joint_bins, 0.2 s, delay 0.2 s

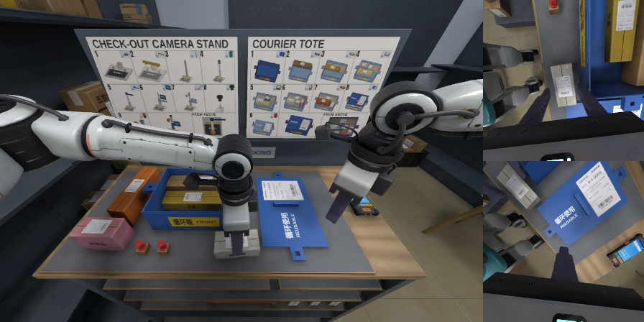R joints 133 49 -125 121 -67 77 17, 378 -218 167, 1 0 -100, 68 -73 0, 0. L joints 101 16 -101 107 97 -79 3, 372 13 88, 0 0 -100, 100 6 0, 69. Torso joints 384. Base. Head 0 38. Camera 156 0 506, 79 0 -62, 0 -100 0

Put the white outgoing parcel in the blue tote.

128 128 128 128 128 128 128 0 123 127 124 127 123 132 129 138 128 128 128 128 128 128
